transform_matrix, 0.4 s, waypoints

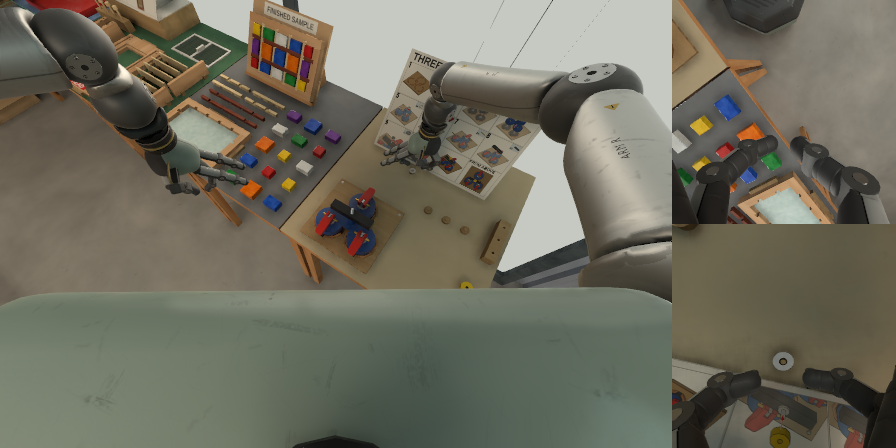R 646 -266 37, 0 0 -100, 26 96 0, 33, tips 0 -28 130, 23 103 129, 0 23 130, -23 100 132. L 446 311 222, 0 0 -100, -30 95 0, 10, tips 0 15 145, 23 -102 129, 0 -13 146, -23 -102 129. Base. Camera 117 0 720, 42 0 -91, -1 -100 0
right matrix: -0.965 0.263 -0.002 0.646 0.263 0.965 -0.002 -0.266 0.001 -0.002 -1.000 0.037; gripper: 0.033; thumb: 0.000 -0.028 0.130; index: 0.023 0.103 0.129; middle: 0.000 0.023 0.130; ring: -0.023 0.100 0.132
left matrix: -0.954 -0.300 -0.002 0.446 -0.300 0.954 -0.002 0.311 0.002 -0.001 -1.000 0.222; gripper: 0.010; thumb: 0.000 0.015 0.145; index: 0.023 -0.102 0.129; middle: 0.000 -0.013 0.146; ring: -0.023 -0.102 0.129
base: 0.000 0.000 0.000

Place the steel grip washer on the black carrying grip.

right matrix: -0.965 0.263 -0.002 0.647 0.263 0.965 -0.002 -0.266 0.001 -0.002 -1.000 0.030; thumb: 0.000 -0.026 0.129; index: 0.023 0.103 0.128; middle: 0.000 0.025 0.130; ring: -0.023 0.103 0.128
left matrix: -0.954 -0.300 -0.001 0.446 -0.300 0.954 -0.001 0.311 0.002 0.000 -1.000 0.222; thumb: 0.000 0.015 0.144; index: 0.023 -0.103 0.129
